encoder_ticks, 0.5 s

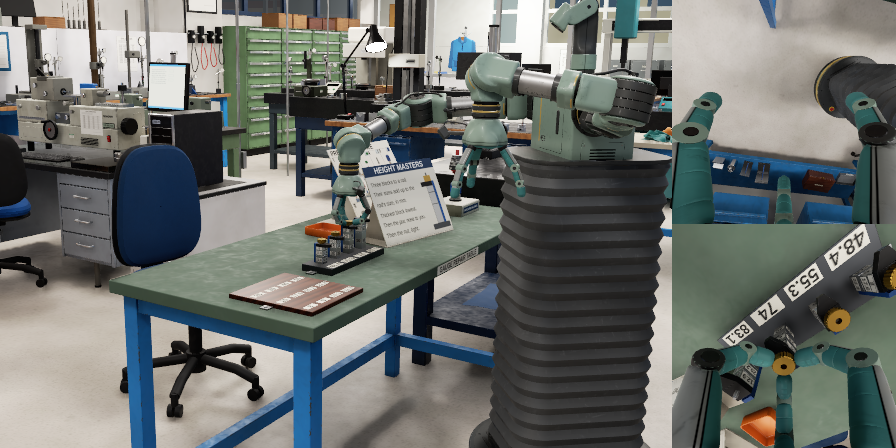R joints 87 22 -109 60 -107 84 -150, 623 -193 92, 0 0 -100, 96 -29 0, 24, tips 0 -20 133, 18 11 133, -17 10 133. L joints 113 71 -101 106 -122 121 -97, 425 420 303, 0 0 -100, 0 -100 0, 142, tips 0 82 147, 71 -41 147, -71 -41 147. Torso joints 432. Base. Camera 947 2000 582, -13 -97 -22, -99 13 1
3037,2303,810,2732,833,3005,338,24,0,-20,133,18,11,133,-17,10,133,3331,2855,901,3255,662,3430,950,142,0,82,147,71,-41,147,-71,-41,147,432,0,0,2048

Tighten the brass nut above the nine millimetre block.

3032,2312,825,2744,814,3015,610,4,0,-2,119,-6,-4,111,7,-4,112,3332,2855,901,3258,662,3432,951,142,0,82,147,71,-41,147,-71,-41,147,432,0,0,2048
